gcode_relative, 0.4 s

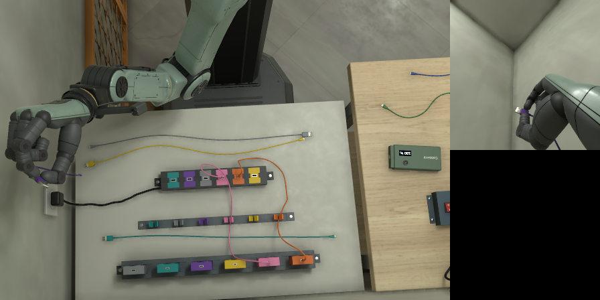R 509 -332 1522, 97 -19 13, -19 -35 92, 1, tips 23 42 128, 24 71 131, 8 54 76, -14 51 68. Base. Camera 624 -54 2269, -20 1 -98, 5 100 0

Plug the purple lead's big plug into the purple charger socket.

G91 G1 X-5.7 Y6.3 Z7.8 A-2.1 B0.6 C1.9 S0.0
